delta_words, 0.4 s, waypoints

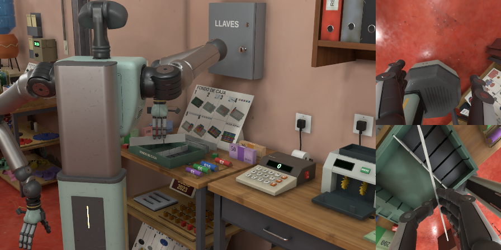R -133 599 2011, -2 99 -12, 5 -12 -99, 0, tips 0 -8 144, 23 3 143, 0 7 147, -23 9 148. L -669 1010 1803, 0 100 0, 39 0 92, 126, tips 0 76 145, 23 -74 147, 0 -74 147, -23 -74 147. Base. Camera 1518, 0 26 96, 100 0 0

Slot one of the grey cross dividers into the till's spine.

R right 3 down 11 near 3 tipaway 1 cw 46t500523488i500481488m500490496r500484493 L right 0 B500500500
